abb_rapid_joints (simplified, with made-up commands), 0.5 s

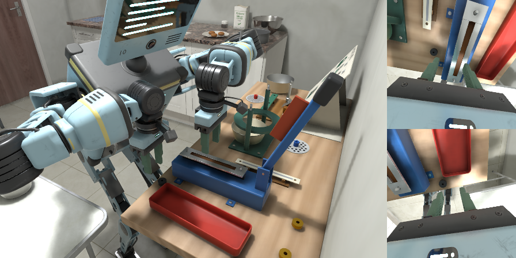R joints 139 43 -83 126 -71 98 -107, 391 -156 952, 0 0 -100, 21 -98 0, 39. L joints 151 13 -98 94 -64 87 -90, 467 5 974, 0 0 -100, 20 -98 0, 57. Torso joints 303. Base. Camera 874 -506 1434, -58 62 -53, 74 68 -1
T_ROB_R: MoveAbsJ [139.0,42.5,-82.8,125.5,-70.6,97.5,-107.1], v10, fine, tool0;
T_ROB_R: g_MoveTo 39.3;
T_ROB_L: MoveAbsJ [151.2,13.4,-98.4,94.3,-63.6,86.9,-90.2], v10, fine, tool0;
T_ROB_L: g_MoveTo 57.2;
Set_torso [303.4];
Set_base [0.0,0.0,0.0];

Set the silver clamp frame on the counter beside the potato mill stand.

T_ROB_R: MoveAbsJ [139.0,42.5,-82.8,125.6,-70.6,97.5,-106.9], v10, fine, tool0;
T_ROB_L: MoveAbsJ [150.8,9.3,-97.6,88.1,-63.6,88.2,-91.7], v60, fine, tool0;
